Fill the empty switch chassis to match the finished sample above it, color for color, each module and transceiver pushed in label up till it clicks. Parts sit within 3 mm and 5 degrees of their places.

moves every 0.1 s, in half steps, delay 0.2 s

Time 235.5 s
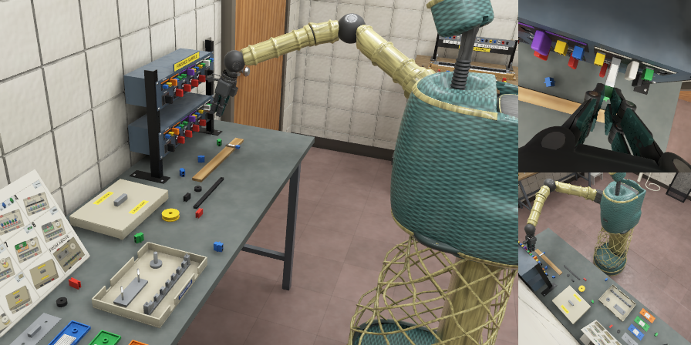C528 R460702773469594511535501594013e593616780

R483498506
hold
hold
hold
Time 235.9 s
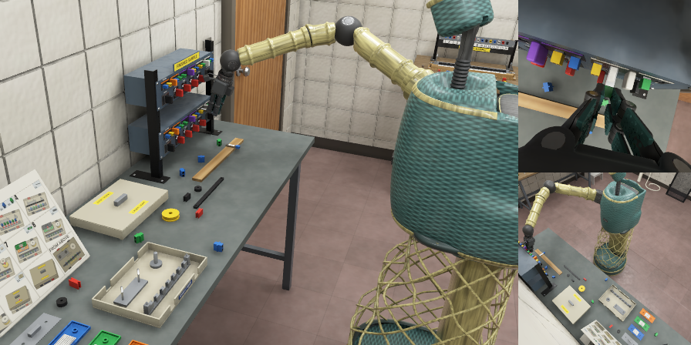C528 R456702775469594511535501594013e590618779

hold
R499500497500500500510
R501500498500500500506
hold
R500498500
hold
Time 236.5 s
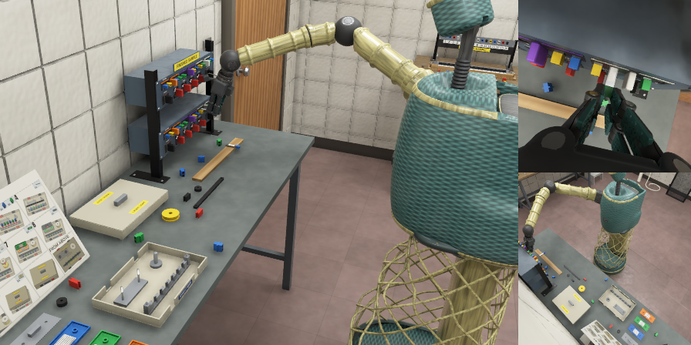C528 R456703774469594511535501594013e590618779

hold
R502500496
R509502495
R517504494501500503500
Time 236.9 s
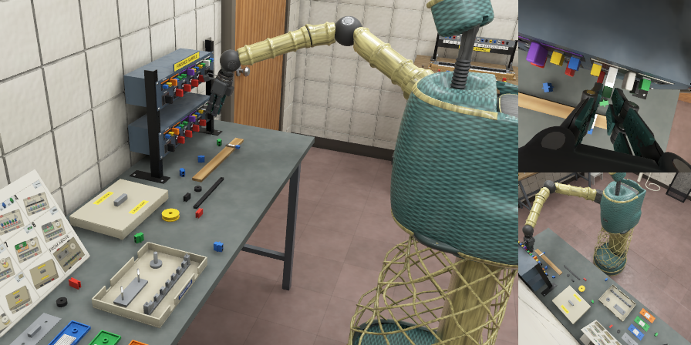C528 R456702774469594511535501594019e590618779

R521504491
R521502491501500503500
R514500493
hold
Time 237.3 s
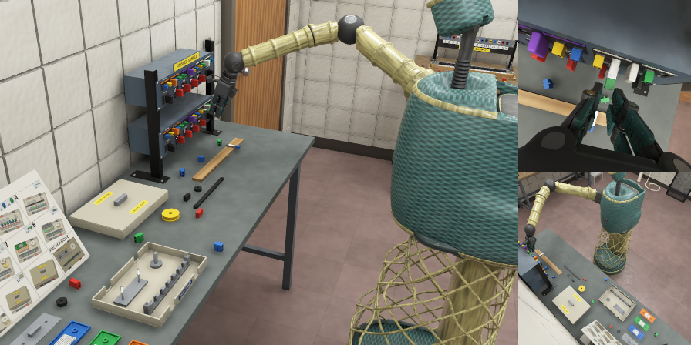C528 R460703773467594512535500594019e593617780

hold
R500500500500500500481
hold
hold
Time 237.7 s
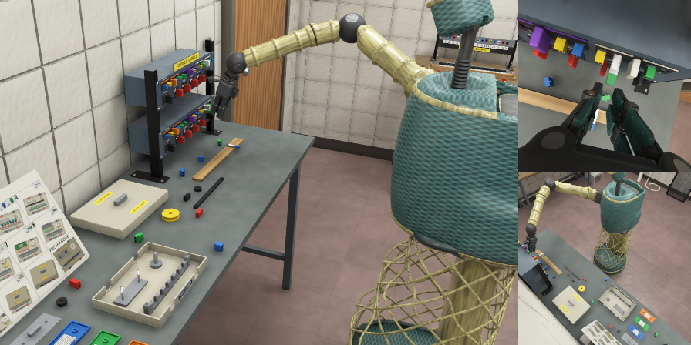C528 R461704773467594512535500594019e594616781

hold
R498500499
R491500501
R483500504
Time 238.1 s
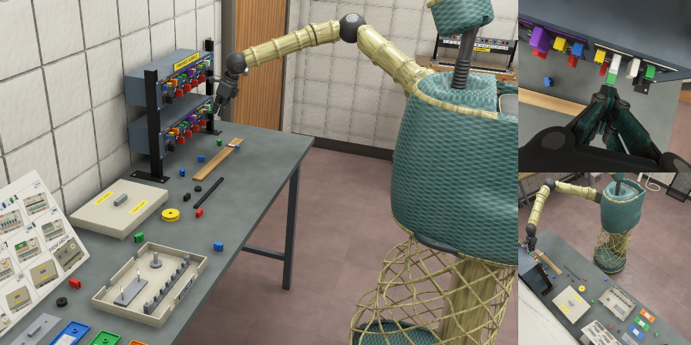C528 R461704773467594512535500594000e594616781

R473500508
R464500514e474522489
R465500512
R470500510
